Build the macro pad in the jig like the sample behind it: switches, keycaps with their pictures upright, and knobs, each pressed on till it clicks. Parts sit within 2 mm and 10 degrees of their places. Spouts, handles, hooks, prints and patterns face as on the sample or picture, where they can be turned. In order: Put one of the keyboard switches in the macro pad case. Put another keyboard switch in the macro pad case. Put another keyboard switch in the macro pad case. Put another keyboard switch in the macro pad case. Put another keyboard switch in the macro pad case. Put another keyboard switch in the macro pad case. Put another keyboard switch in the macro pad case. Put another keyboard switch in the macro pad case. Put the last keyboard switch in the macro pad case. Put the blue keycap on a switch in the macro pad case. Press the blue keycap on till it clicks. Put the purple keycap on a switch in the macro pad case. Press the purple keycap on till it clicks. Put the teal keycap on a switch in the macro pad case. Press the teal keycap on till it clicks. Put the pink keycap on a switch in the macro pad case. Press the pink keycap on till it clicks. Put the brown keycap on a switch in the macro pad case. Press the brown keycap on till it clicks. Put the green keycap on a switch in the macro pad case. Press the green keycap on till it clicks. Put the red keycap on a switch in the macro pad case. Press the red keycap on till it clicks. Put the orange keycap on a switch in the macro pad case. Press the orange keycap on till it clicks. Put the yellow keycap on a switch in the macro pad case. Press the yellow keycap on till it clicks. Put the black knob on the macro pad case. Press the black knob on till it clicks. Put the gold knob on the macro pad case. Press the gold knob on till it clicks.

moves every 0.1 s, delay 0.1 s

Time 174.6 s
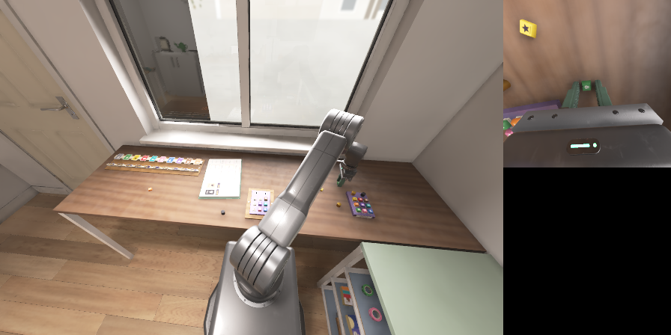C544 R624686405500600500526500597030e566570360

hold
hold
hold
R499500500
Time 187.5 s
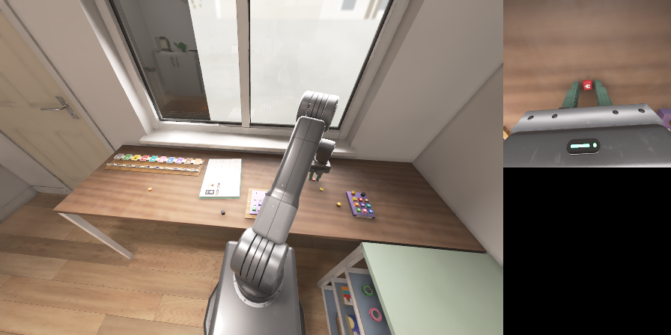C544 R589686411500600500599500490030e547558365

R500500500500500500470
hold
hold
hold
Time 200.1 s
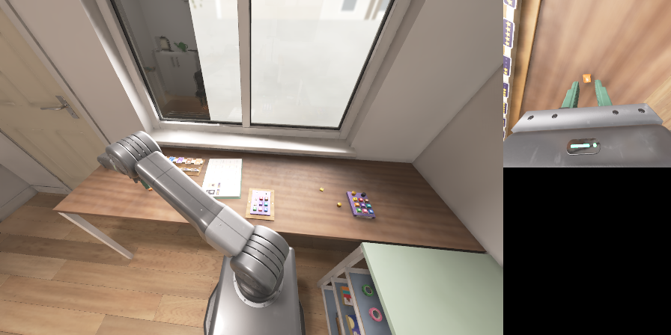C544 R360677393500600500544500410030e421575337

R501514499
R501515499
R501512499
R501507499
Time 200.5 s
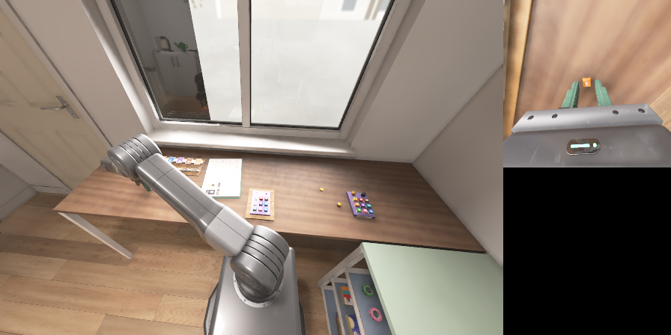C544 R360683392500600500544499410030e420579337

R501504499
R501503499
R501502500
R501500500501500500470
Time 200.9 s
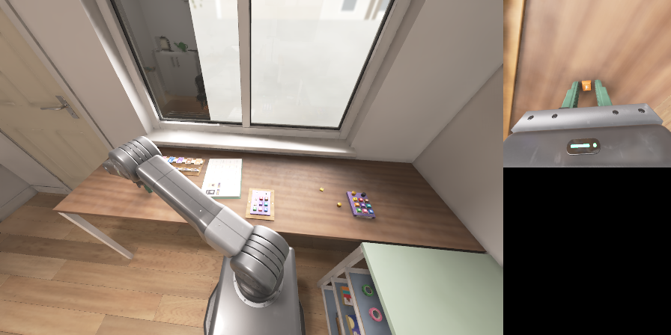C544 R360686392500600500544500410030e419580338

hold
R501500499500500500500
hold
hold
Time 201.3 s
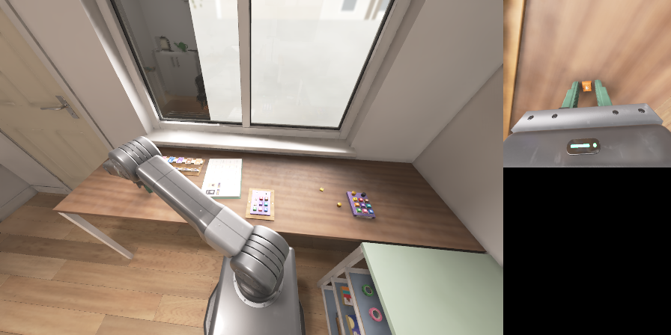C544 R360686393500600500544500410022e419580338

hold
R501499499
R501495499
R502490499500499500500
R510481498500495500500
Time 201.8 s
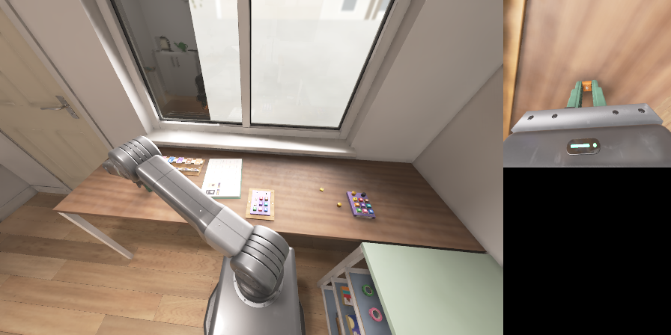C544 R361685392500600500545500410017e420580338

R520475496500489500500
R533473493500482500500
R545477491500477500500
R552485490500473500500
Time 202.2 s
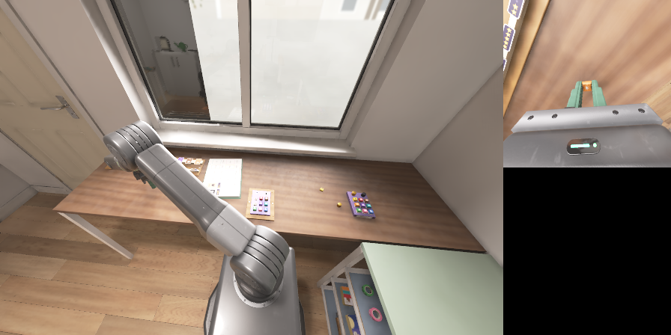C544 R372675390500600500563500422017e425567336

R555493489500472499500
R556498489500472499500
R556499489500472500500
R557499489500472500500
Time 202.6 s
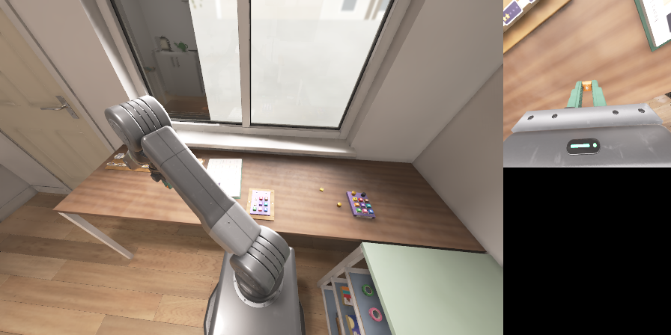C544 R396672386500600501589500455017e437550335

R557499489500471499500
R556499489500471499500
R556499489500472499500
R556499489500472500500
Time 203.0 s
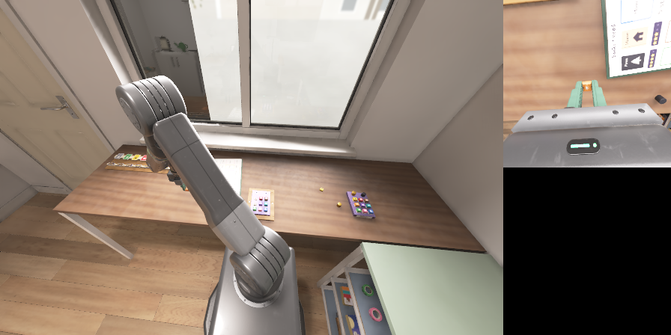C544 R421672382500600501600500498017e449540334

R556499489500471500500
R556499489500471499500
R555499490500472499500
R556500489500472499500
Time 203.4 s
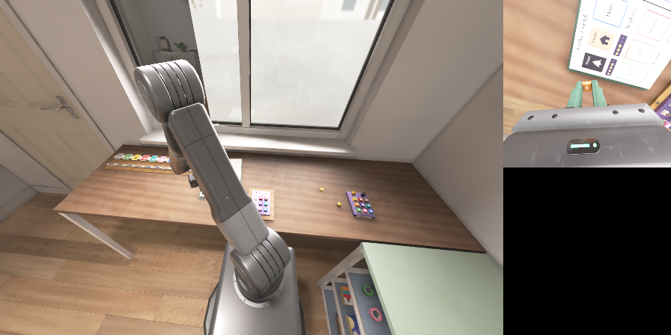C544 R445672377500600500591500541017e460533335

R556500489500471499500
R556499489500471500500
R556499489500472500500
R556499489500472499500
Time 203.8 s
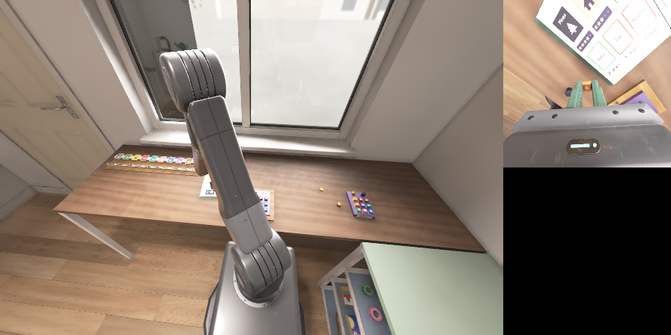C544 R470672373499600500565501576017e472528337

R556500490500471499500
R554500490500472499500
R549501491500474499500
R538504493500478500500
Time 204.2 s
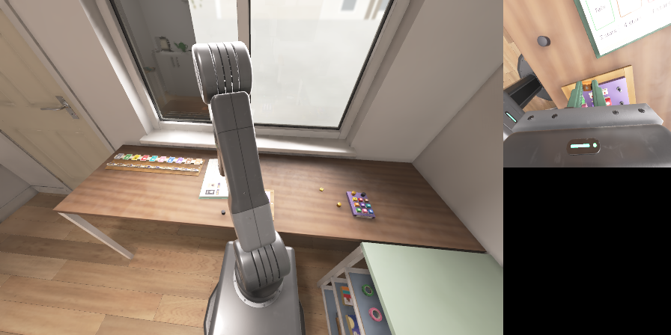C544 R494672368499600500528500596017e485526339

R526507495500484500500
R514506498500492499500
R505504499
R500502499
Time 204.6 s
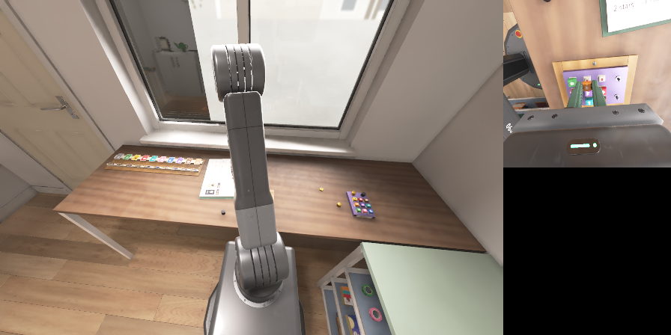C544 R504675367500600500509500600017e493527343

hold
hold
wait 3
R500501499
hold
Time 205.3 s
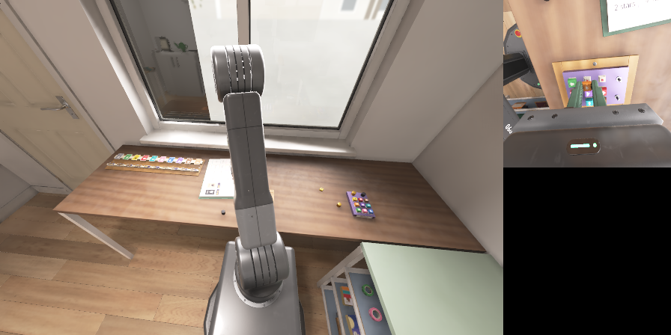C544 R504675367500600500509500600017e492528344

hold
R500499500
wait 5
R500503499
R499506499
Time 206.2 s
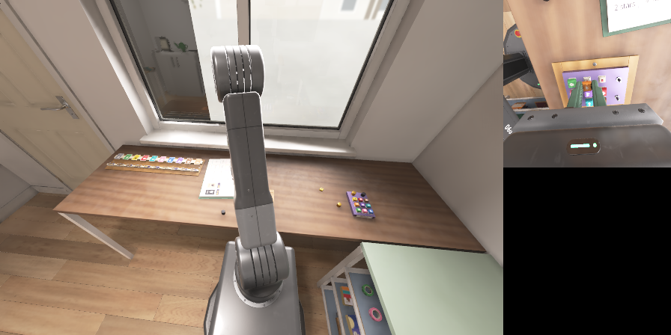C544 R504676367500600500509500600017e492528344

R499507499
R500506499
R501506499
R501505500
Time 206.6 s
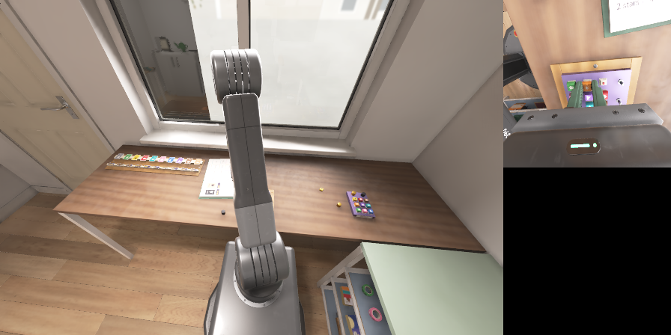C544 R503679366500600499509501600017e491530347

R500503499
hold
hold
R500502499500499500510
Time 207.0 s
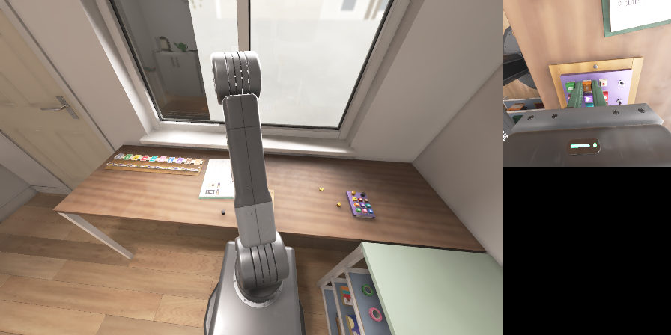C544 R503680367500600500509500600017e491531349

R500502499500499500505
hold
hold
hold
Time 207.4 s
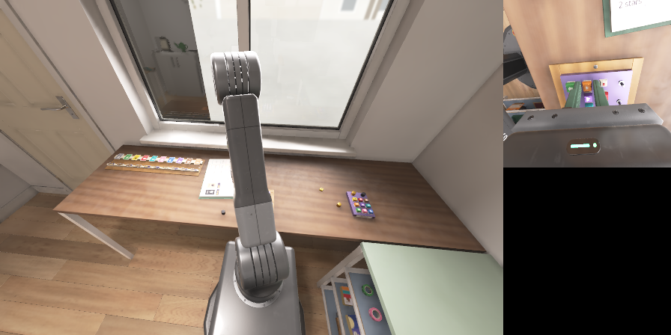C544 R503680367500600500508500600026e491531349

hold
R500496499
R500491499
R501489499
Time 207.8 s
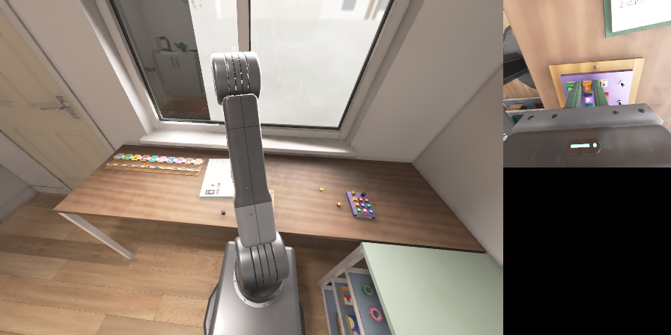C544 R503680366500600500508500600022e491531348

R501492500
R501496500
hold
hold
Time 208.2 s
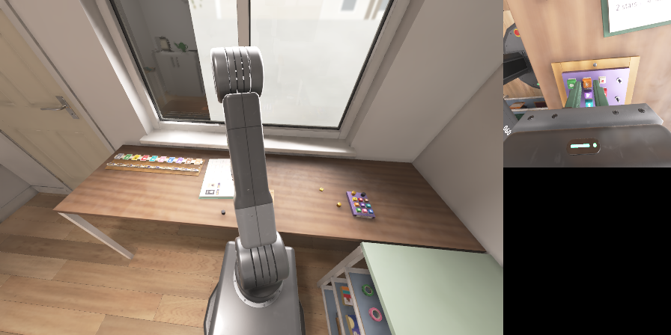C544 R504676367500600500508500600022e492528345

R500499499500500500478
hold
R500500500
R500500500
hold
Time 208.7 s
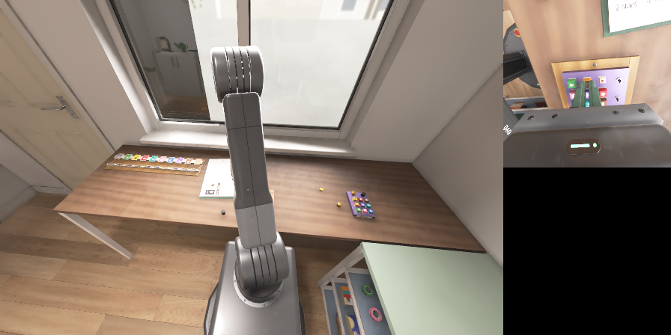C544 R504676367500600500508500600000e492528345

hold
R500500499
R500504499
R500507499
R500508499
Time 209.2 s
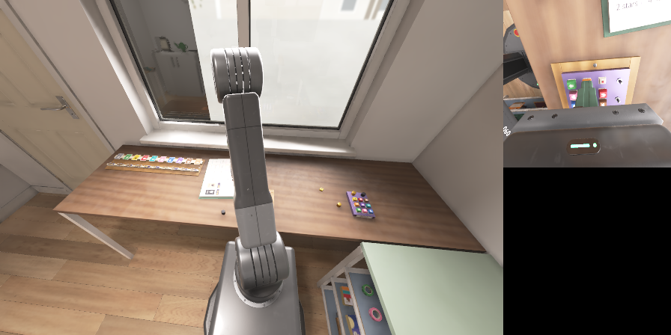C544 R504677367500600500508500600000e492529346

R500510499
R500512499
hold
R500507499
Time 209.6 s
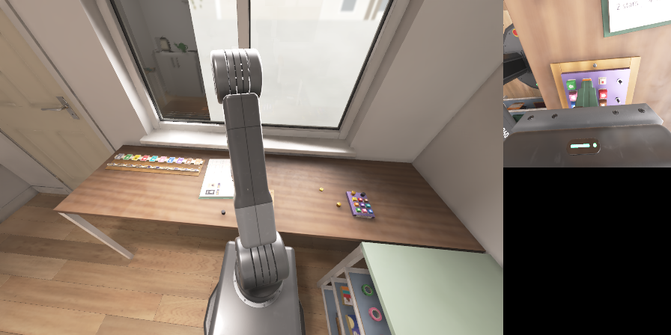C543 R504678367500600500508500600000e491530347

R500502499
R500501499
hold
hold
R500497499
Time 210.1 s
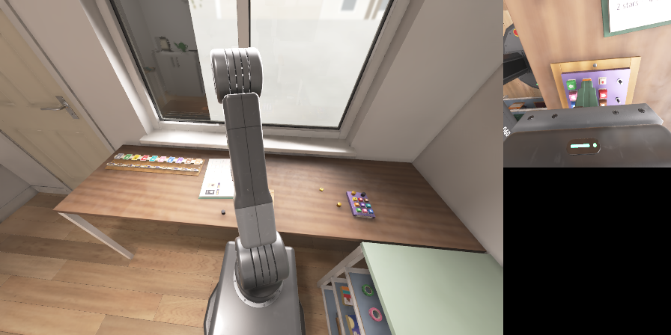C544 R504677367500600500508500600000e491529346

R501493499
R504489500500501500500
R509488502501502500530
R520491505501504500500
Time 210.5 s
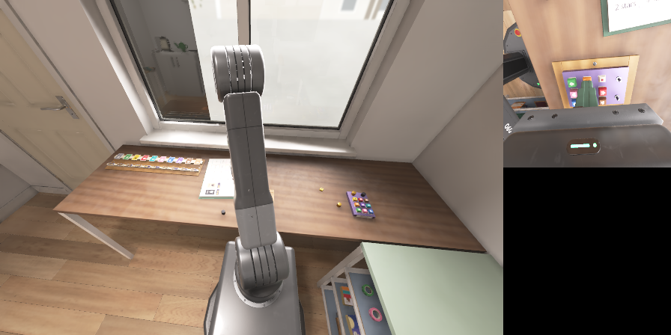C544 R504675367500600500509500600000e493527343

R532495509500507500500
R542499512500509500500
R548500513500509500500
R551500514500509500500
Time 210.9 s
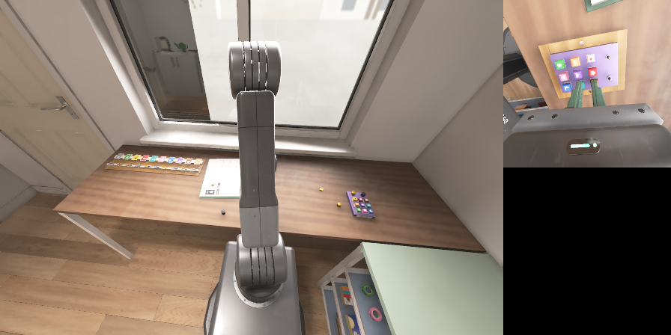C544 R517672371500600500519500598027e503526343

R551500514500510500500
R551500513500510499500
R551499513500509499500
R550499514500509499500
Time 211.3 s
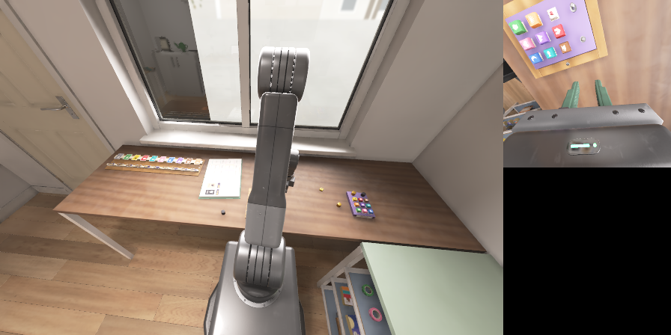C544 R540672377499600500533500594030e517529346

R550500514500510499500
R550500514500510499500
R551499514500509500500
R550499513501509500500
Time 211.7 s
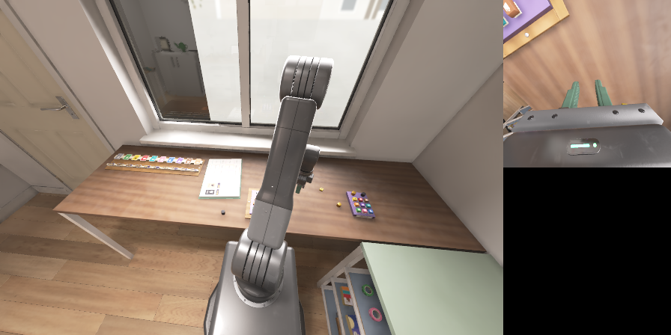C544 R562672384500600500547500588030e531534349

R549500513501510499500
R548501513500509499500
R544502512500509499500
R534506509500507499500
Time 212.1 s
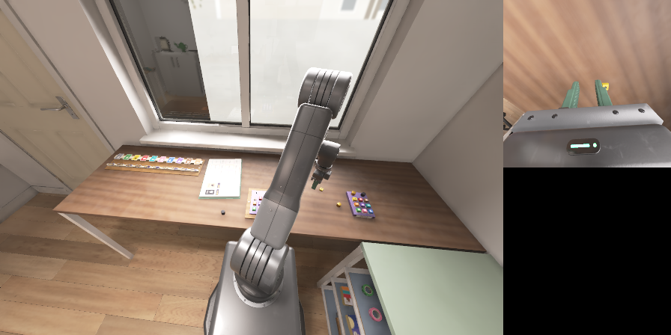C544 R585673390499600500559500581030e543541351

R522509506500505500500
R511508503
R503505500
hold
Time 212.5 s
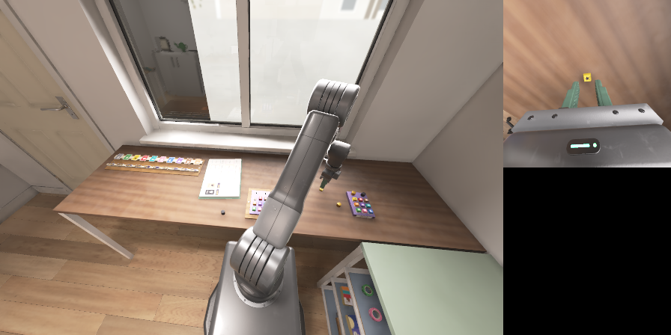C544 R596676393499600500565501576030e550547353

hold
R499500500
hold
hold
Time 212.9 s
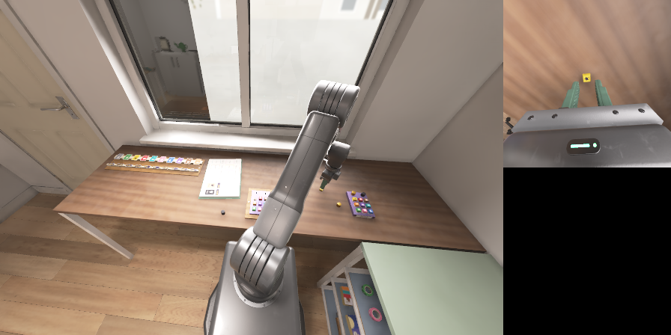C544 R596677393499600500565501576030e551548354

hold
R498498499
hold
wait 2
R498505499
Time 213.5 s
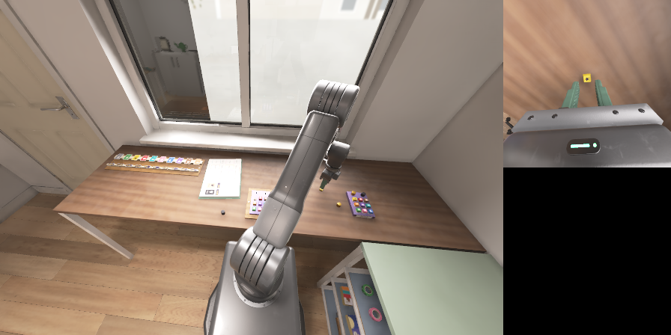C544 R596677393499600500565500576030e550547354

R498510499500499499500
R498514500
R497515500500499500500
R498512499
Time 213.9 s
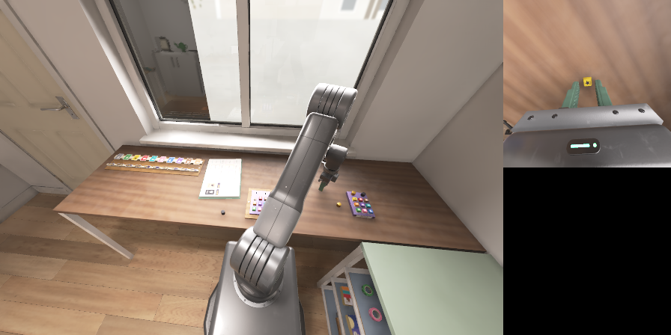C544 R595682393500600500564500577030e551550356

R499508499
R499505499
R499503500
hold
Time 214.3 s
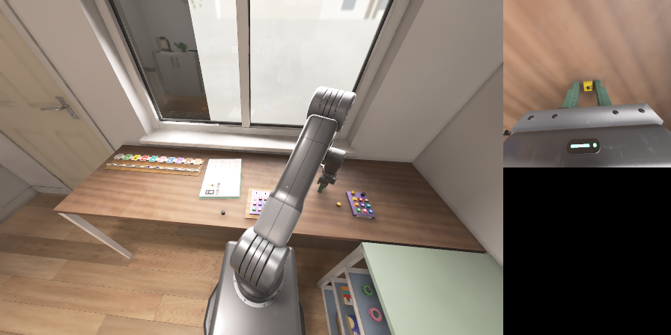C544 R595686393500600500564500577030e552553357

R499500499501500500470
hold
hold
R500500500
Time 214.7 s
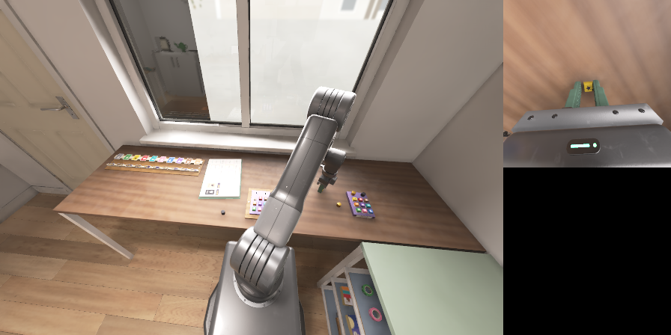C544 R595686393500600500564500577017e552553358

hold
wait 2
R499496499
R498490499500501500500
R493481498500506500500
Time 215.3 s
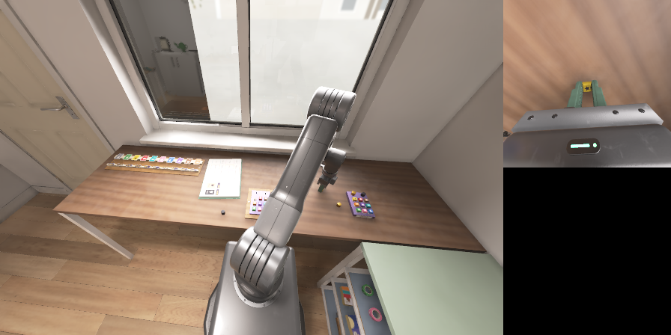C544 R595686393500600500564500577017e552552357

R485475497500513499500
R474475494500521500500
R465478492500528500500
R460485491499532500500
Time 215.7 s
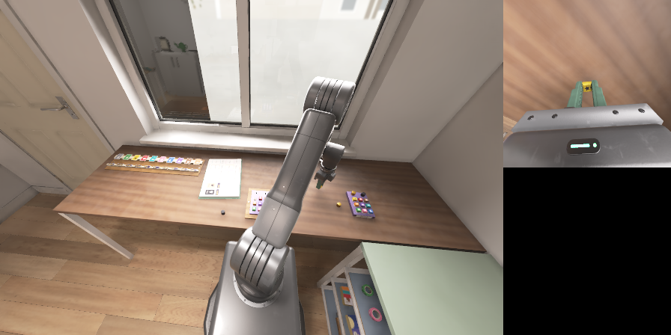C544 R586675391500600501581499558017e543541352

R457493491499533500500
R456498491500533501500
R457499491501533501500
R457499491500534500500
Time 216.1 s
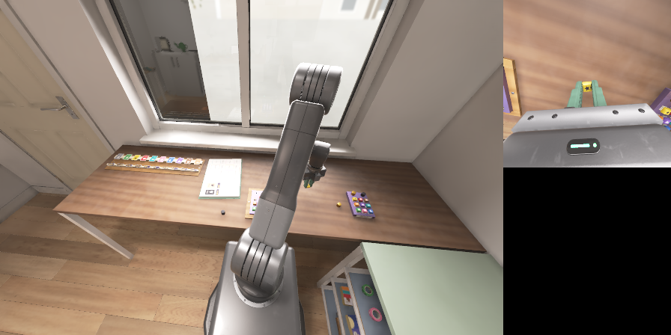C544 R570672388500600500598500518017e535537350

R457499491500534500500
R457499491500534500500
R457499490500534501500
R457499491500533501500
